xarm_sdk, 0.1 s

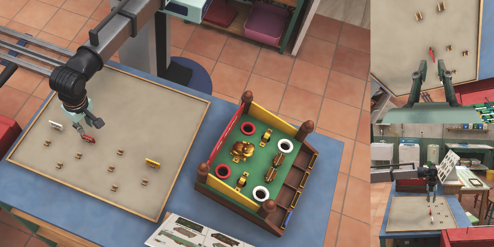R -3 -764 121, 1 0 -100, -28 -96 0, 26. Base. Camera 468 -1203 1147, -16 48 -86, 93 37 4
arm.set_servo_cartesian([-3.0, -764.0, 121.4, 179.9, -0.4, -16.3])
arm.set_gripper_position(230)
base.move(0.0, 0.0, 0.0)

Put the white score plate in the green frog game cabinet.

arm.set_servo_cartesian([-76.7, -761.5, 97.8, 180.1, 0.2, -7.0])
base.move(-0.1, 0.0, 0.0)
